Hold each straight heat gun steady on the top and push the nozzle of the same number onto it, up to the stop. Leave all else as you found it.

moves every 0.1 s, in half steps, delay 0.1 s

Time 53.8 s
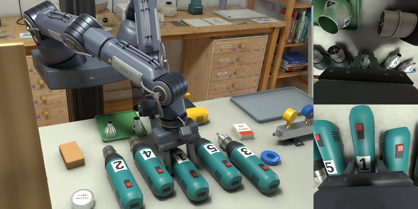C529 R522642417518598492408514464055e452568471 L511641445518588455593500536025e490529521

L502496501
L499496509
L496496514
L497498512
R498502503500500500500
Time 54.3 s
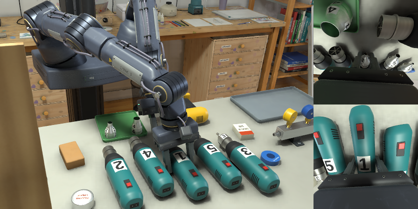C529 R522643418517598494408514463055e452568471 L510640447518587454593500536023e489528521

hold
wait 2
R498498503
hold
R499498502
hold
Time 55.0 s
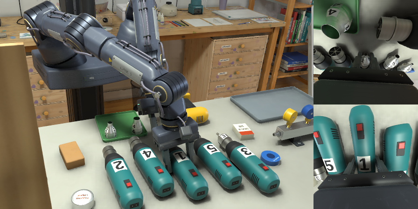C529 R522643419517598494408514464055e452567471 L510640447518587454593500536023e488527521

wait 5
R498498503500500500510 L499498502500500500521
hold
hold
hold
hold
